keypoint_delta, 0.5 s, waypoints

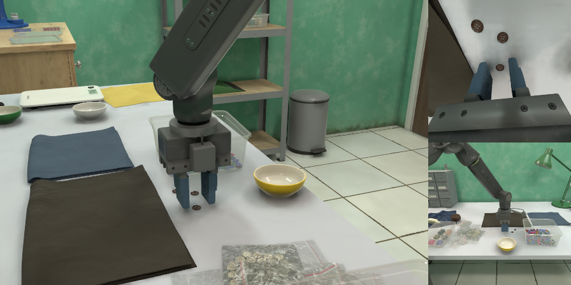R -31 311 608, 0 100 0, 94 0 34, 29. Camera 334, 0 35 94, 100 1 0

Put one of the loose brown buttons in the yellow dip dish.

R500510500526500510472500491
